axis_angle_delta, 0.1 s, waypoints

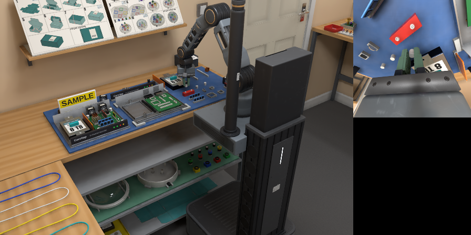R 473 32 926, 0 0 -100, 46 89 0, 12. Base. Camera -1029 1065 1810, 72 -46 -52, -55 -83 -2

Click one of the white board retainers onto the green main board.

position: 1.3 13.9 1.5; rotation: 0.03 0.00 1.00 15.2; gripper: 0.6
base: 0.0 0.0 -0.1
